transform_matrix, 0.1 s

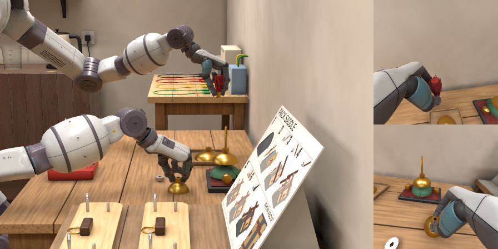R 669 -253 47, 13 39 -91, 95 -31 0, 5, tips 21 40 153, 24 75 154, 9 56 79. L 856 113 254, 5 -40 -91, -100 -9 -1, 0, tips 22 -45 153, 24 -74 154, 9 -56 78. Base. Camera 492 -1942 590, 12 97 -22, 99 -12 0
right matrix: 0.285 0.950 0.127 0.669 0.867 -0.312 0.389 -0.253 0.409 -0.001 -0.913 0.047; gripper: 0.005; thumb: 0.021 0.040 0.153; index: 0.024 0.075 0.154; middle: 0.009 0.056 0.079
left matrix: 0.076 -0.996 0.045 0.856 -0.911 -0.087 -0.403 0.113 0.406 -0.011 -0.914 0.254; gripper: 0.000; thumb: 0.022 -0.045 0.153; index: 0.024 -0.074 0.154; middle: 0.009 -0.056 0.078
base: 0.000 0.000 0.000

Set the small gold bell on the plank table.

right matrix: 0.286 0.950 0.128 0.669 0.867 -0.313 0.388 -0.253 0.408 0.000 -0.913 0.045; gripper: 0.006; thumb: 0.021 0.039 0.153; index: 0.024 0.076 0.154
left matrix: 0.076 -0.996 0.045 0.856 -0.911 -0.087 -0.403 0.113 0.406 -0.011 -0.914 0.255; thumb: 0.025 -0.065 0.145; index: 0.027 -0.055 0.147
